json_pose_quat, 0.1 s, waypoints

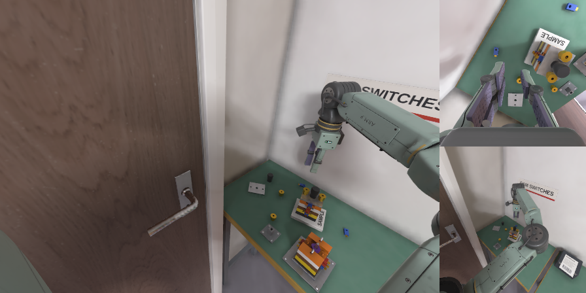R 816 39 155, 2 1 -100, -94 -34 -2, 25. Base. Camera 231 48 548, 70 46 -55, 54 -84 0
{"arm": {"position": [0.816, 0.039, 0.155], "rotation": [0.009, -0.818, 0.575, -0.004], "gripper": 0.025}, "base": [0.000, 0.000, 0.000]}

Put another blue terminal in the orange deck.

{"arm": {"position": [0.852, 0.045, 0.122], "rotation": [0.013, -0.772, 0.635, -0.012]}}
